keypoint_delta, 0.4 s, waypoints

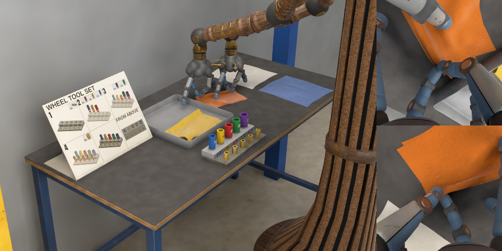R 207 1145 2521, 3 100 -3, -78 4 62, 0, tips 0 -5 181, 125 0 173, 0 14 182, -125 0 173. L 49 1126 2422, 0 100 0, 79 0 -61, 0, tips 0 10 177, 116 0 177, 0 -8 177, -116 0 177. Base. Camera 1166, 0 47 88, 100 0 0

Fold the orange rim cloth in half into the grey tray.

R504484498500501499500501499t500531480i491500504m500457468r509500504 L500498499t500479486i500500500m500530477r500500500 B500500500
